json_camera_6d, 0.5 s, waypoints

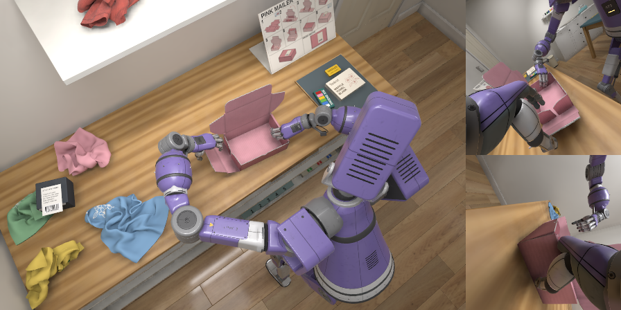R 200 -99 1535, -48 -2 88, -76 51 -41, 17, tips 15 31 125, 21 62 125, 4 63 126, -13 63 122. L -89 -8 1346, 10 34 94, -87 48 -8, 70, tips 15 -5 125, 21 -89 125, 4 -89 125, -13 -90 121. Base. Camera 2212, 2 -40 -92
{"right": {"position": [0.200, -0.099, 1.535], "rotation": [0.433, 0.863, 0.261, -0.761, 0.505, -0.407], "gripper": 0.017, "thumb": [0.015, 0.031, 0.125], "index": [0.021, 0.062, 0.125], "middle": [0.004, 0.063, 0.126], "ring": [-0.013, 0.063, 0.122]}, "left": {"position": [-0.089, -0.008, 1.346], "rotation": [0.474, 0.811, -0.343, -0.875, 0.478, -0.079], "gripper": 0.070, "thumb": [0.015, -0.005, 0.125], "index": [0.021, -0.089, 0.125], "middle": [0.004, -0.089, 0.125], "ring": [-0.013, -0.090, 0.121]}, "base": [0.000, 0.000, 0.000]}

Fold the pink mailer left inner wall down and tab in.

{"right": {"position": [0.201, -0.099, 1.536], "rotation": [0.433, 0.861, 0.265, -0.760, 0.507, -0.407], "gripper": 0.017, "thumb": [0.015, 0.031, 0.125], "index": [0.021, 0.062, 0.125], "middle": [0.004, 0.063, 0.126], "ring": [-0.013, 0.063, 0.122]}, "left": {"position": [-0.147, 0.032, 1.367], "rotation": [0.466, 0.814, -0.347, -0.878, 0.474, -0.068], "gripper": 0.070, "thumb": [0.015, -0.005, 0.124], "index": [0.021, -0.089, 0.125], "middle": [0.004, -0.088, 0.125], "ring": [-0.013, -0.090, 0.121]}, "base": [0.000, 0.000, 0.000]}
